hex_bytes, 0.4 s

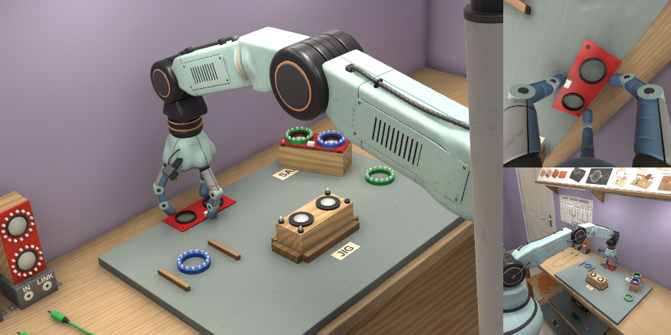R -162 734 1222, -1 100 0, -69 -1 72, 75, tips 0 -44 147, 40 24 147, -39 24 147. Base. Camera 1628, -4 48 88, 100 8 0

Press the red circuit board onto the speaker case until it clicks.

8008008008008008009A88007E47F77FC7FF7F77FC8007F8800800800
